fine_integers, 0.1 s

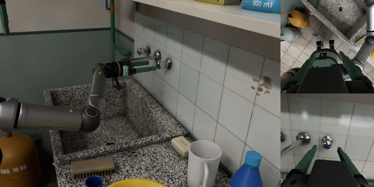R 677 -481 1142, 71 -70 0, -70 -71 0, 70. L 279 -53 1330, 0 0 -100, 0 -100 0, 80. Camera -368 -869 1512, 84 35 -42, 39 -92 2
67687,-48136,114224,17648,-7227,17625,6968,27940,-5297,132980,31396,31,-8,8000

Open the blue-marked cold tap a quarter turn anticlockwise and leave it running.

68852,-49151,113974,17664,-7219,17614,6968,27944,-5307,132967,31399,30,-14,8000
